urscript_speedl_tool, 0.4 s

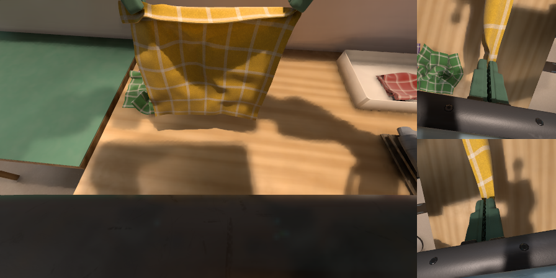R 116 88 248, -35 94 1, 1 0 100, 2. L -97 94 255, 34 94 -2, -3 0 -100, 2. Base. Head 0 62. Camera 1219, 0 88 47, 100 0 0

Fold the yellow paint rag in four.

speedl(in_tool([0.000, 0.000, 0.000, 0.00, 0.00, 0.00]), a=5) # right
rq_move(251) # right
speedl(in_tool([0.000, 0.000, 0.000, 0.00, 0.00, 0.00]), a=5) # left
rq_move(255) # left
set_base([0.021, -0.129, -0.126])
set_head([0.00, 0.00])
